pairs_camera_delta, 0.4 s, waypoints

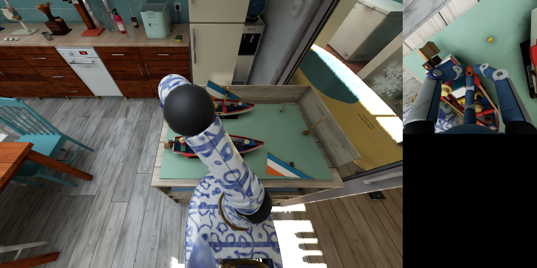R -119 -42 747, -2 54 84, 87 -41 28, 12, tips 0 -16 146, 12 7 146, -11 6 146. Base. Head 0 57. Camera 1594, 0 -55 -84

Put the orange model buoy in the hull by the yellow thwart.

position x=+115 y=+75 z=-45 rotation rx=-0.3 ry=+0.3 rz=-0.2 grip=-12 thumb thumb_x=+0 thumb_y=+8 thumb_z=-4 index index_x=-10 index_y=-6 index_z=-6 middle middle_x=+10 middle_y=-5 middle_z=-6 | base forward=+0 left=+0 turn_left=+0.0
